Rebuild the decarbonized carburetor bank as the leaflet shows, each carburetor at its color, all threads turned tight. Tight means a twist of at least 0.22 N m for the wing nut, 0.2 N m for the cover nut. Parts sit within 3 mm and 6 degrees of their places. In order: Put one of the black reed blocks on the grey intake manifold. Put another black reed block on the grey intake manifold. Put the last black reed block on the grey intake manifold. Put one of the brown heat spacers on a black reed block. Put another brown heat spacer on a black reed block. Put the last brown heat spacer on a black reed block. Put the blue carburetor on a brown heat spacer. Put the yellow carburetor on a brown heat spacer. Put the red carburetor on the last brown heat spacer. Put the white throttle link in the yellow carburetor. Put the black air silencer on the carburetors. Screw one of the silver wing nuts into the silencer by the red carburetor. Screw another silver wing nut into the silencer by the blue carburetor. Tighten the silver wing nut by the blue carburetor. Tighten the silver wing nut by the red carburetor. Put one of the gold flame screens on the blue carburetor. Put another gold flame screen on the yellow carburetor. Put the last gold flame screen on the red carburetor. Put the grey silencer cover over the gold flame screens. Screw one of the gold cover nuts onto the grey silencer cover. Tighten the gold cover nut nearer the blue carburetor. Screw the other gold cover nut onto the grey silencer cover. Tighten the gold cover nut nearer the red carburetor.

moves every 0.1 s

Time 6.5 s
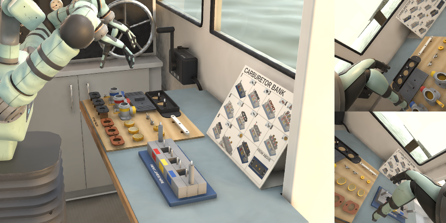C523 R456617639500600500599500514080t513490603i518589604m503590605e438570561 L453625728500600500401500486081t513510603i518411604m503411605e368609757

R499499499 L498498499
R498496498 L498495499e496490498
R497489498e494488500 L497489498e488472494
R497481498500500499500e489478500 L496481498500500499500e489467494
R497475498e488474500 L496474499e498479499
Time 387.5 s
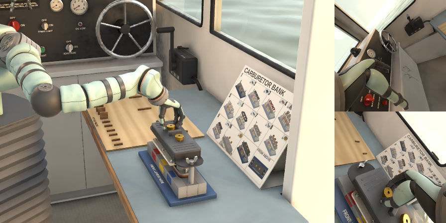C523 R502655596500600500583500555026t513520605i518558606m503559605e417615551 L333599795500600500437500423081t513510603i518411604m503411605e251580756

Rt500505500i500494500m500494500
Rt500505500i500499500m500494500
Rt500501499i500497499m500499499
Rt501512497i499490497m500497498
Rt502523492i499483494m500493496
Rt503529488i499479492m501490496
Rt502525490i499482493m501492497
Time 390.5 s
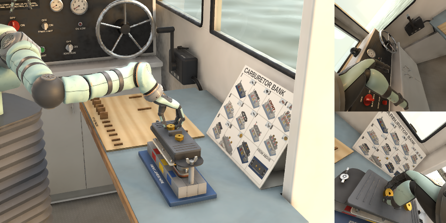C523 R502655597500600500600500505016t509524604i519550605m504557605e419609550 L333599796500600500437500423081t513510603i518411604m503411605e251580756

R500499496500526500500t509527489i498486494
R500498495500520499500
hold
Rt513526489m500486494
hold
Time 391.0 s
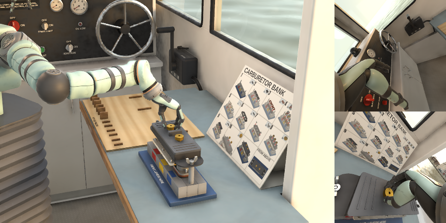C523 R502655597501600500598499481015t507525603i521549605m503557605e422606552 L333599796500600500437500423081t513510603i518411604m503411605e251580756

hold
R500498496t507514496i498493497m501493498
Rt499500500i499500500m501500500
Rt500499500i500501500m501501500
Rt500499500i500501500m500502500
Rt501499500i500501500m500503500
Rt500498500i500501500m500503500
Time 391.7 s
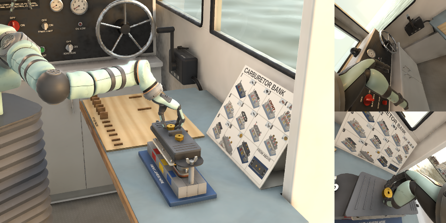C523 R502655596501600500598499480022t507522604i522554606m503559606e422606552 L333599795500600500436500423081t513510603i518411604m503411605e251580756

Rt503493500i499509500m500507500
Rt505493500i497510499m501504499
Rt505495501m501501500
Rt503499501i497503500
hold
hold
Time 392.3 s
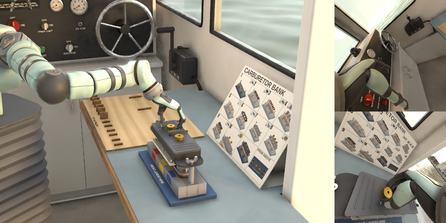C523 R502655596501600500598499480034t512516605i518563605m504563606e422606552 L333599795500600500437500423081t513510603i518411604m503411605e251580756

Rt501500500i499499500
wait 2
R499499500500481501500
R498498500500462501500
R498497499500455500500
R499497499500457499500
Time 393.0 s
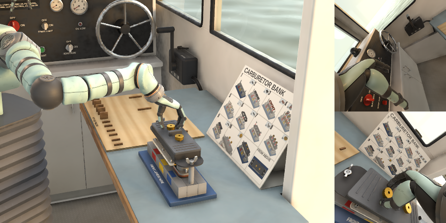C523 R501655596499600500597501525034t513516605i518563605m504563606e418609550 L333599795500600500437500423081t513510603i518411604m503411605e251580756

R500498499500474499500
R500498500500491499500
hold
hold
R499499499
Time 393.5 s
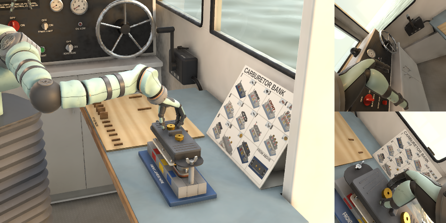C523 R502654596500600500588500547034t513516605i518563605m504563606e417611550 L333599795500600500437500423081t513510603i518411604m503411605e251580756

hold
Rt500503500i500498500m500497500
Rt500505500i500495500m500495500
R499499499t500505500m500494500
Rt500505500i500495500m500494500
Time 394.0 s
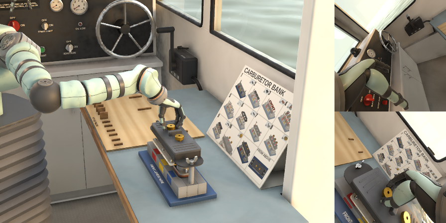C523 R502655596500600500588500547026t513520605i518559605m504558606e417612550 L333599795500600500437500423081t513510603i518411604m503411605e251580756

Rt500505500i500495500m500494500
Rt500505500i500495500m500499500
Rt500505498i500497499m500497498
Rt501517495i500490497m500493497
Rt502523491i499486495m500491496
R499498500500502500500t502521492
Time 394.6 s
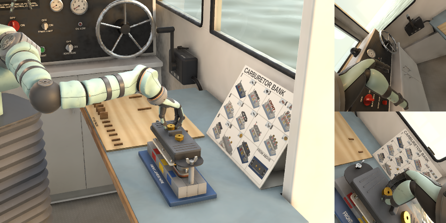C523 R502655596500600500588500547018t513524604i518555605m503555605e417612550 L333599795500600500437500423081t513510603i518411604m503411605e251580756

R499498500500514500500t501521492i499486495m500491497
R500498500500525500500e501491499
R500498499500519500500t502522492i500485495m501490496
Rt504525490i499485494m501488495
Rt506528488i499484494m501487495
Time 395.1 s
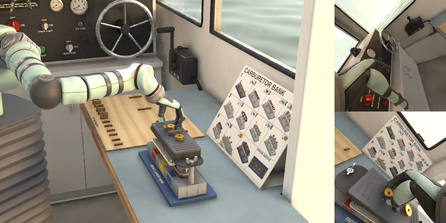C523 R502655597500600500597500523017t511524604i518553604m504556605e417609550 L333599796500600500437500423081t513510603i518411604m503411605e251580756

Rt506530487i499483494m500486495
hold
Rt506530487i498483493m500486494
R499498498500503500500
R499498498500515500500
R500498497500526500500
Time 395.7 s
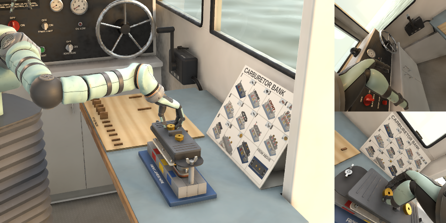C523 R502655597500600500599500514017t510524604i518553605m504556606e418608550 L333599796500600500437500423081t513510603i518411604m503411605e251580756

R500498497500520500500t508530487
hold
Rt512530487i499485494
hold
hold
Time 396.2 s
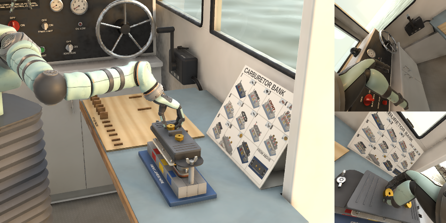C523 R502655597500600500600500498017t508524604i518552604m504557606e420606551 L333599796500600500437500423081t513510603i518411604m503411605e251580756

Rt512530486m499484493
Rt510524491i499488495m499488495
Rt503508498i500496499m500496499
Rt499500500i500501500m501501500
Rt499499500i499501500m501502500
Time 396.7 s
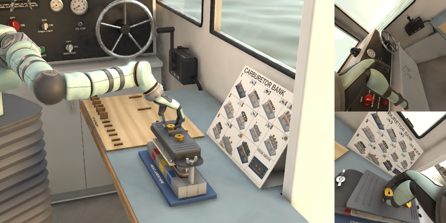C523 R502655597500600500600500498019t509523604i519554605m503557606e420606551 L333599795500600500437500423081t513510603i518411604m503411605e251580756

Rt499498500i499501500m501502500
Rt499498500i499501500m501502500
R499499498t500494500i499504500m501505500
Rt502493500i499507500
Rt503495500i499507499m499503499
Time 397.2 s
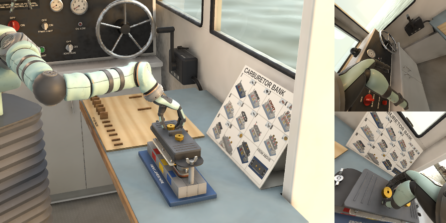C523 R502655596500600500600500497031t509518604i518560605m505562606e420606551 L333599795500600500436500423081t513510603i518411604m503411605e251580756

Rt503498500i500503500
hold
hold
R499488500t501497500i500503500m500503500e499506500
R498477500t501492500i500508500m500508500e499506500
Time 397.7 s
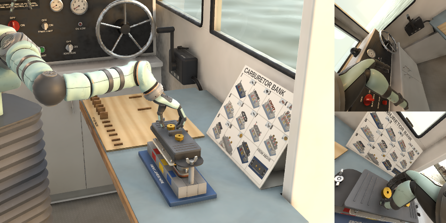C523 R502653596500600500600500497036t512515604i518563605m503564605e420607551 L333599795500600500437500423081t513510603i518411604m503411605e251580756

R491470497t501486500i500513500m500513500e494505497
R483465494t500483500i500516500m500516500e488506494
R477464492t500482499i500515500m500517500e486511494
R474467491t500486499i500511500m500514500e484508493
R475472492i500508499e486506494
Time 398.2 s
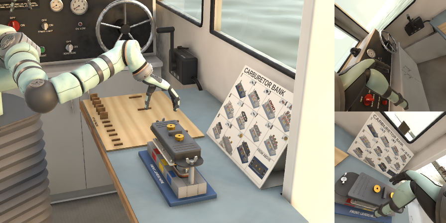C523 R493636593500600500600500497080t512492604i518585605m503586606e413611548 L333599795500600500437500423081t513510603i518411604m503411605e251580756

R479476493e491506497
R485482494e494504498
R489487496
R494493498
hold
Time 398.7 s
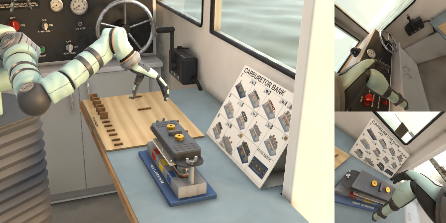C523 R485627590500600500600500497080t513489603i518589604m503590605e409612547 L333599795500600500437500423081t513510603i518411604m503411605e251580756

hold
hold
hold
hold
hold
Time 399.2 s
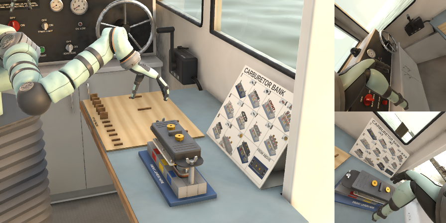C523 R485627590500600500600500497080t513489603i518589604m503590605e410612547 L333599795500600500437500423081t513510603i518411604m503411605e251580756

hold
hold
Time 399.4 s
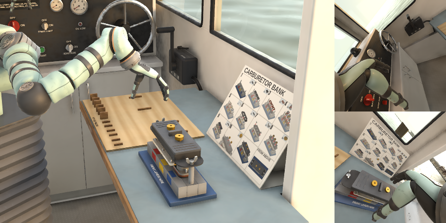C523 R485627590500600500600500497080t513489603i518589604m503590605e410612547 L333599795500600500437500423081t513510603i518411604m503411605e251580756

hold
hold
hold
hold
hold
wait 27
done
